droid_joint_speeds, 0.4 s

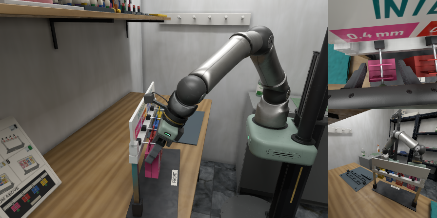R joints -58 44 1 69 -28 51 64, 476 562 211, 47 8 -88, 17 -99 0, 66. Torso joints 518. Base. Camera 302 1076 573, 24 -89 -38, -96 -27 1

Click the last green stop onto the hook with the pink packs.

[-0.01, -0.02, 0.00, 0.01, 0.00, 0.02, 0.00, 0.40, 0.000, 0.000, 0.000, 0.000]
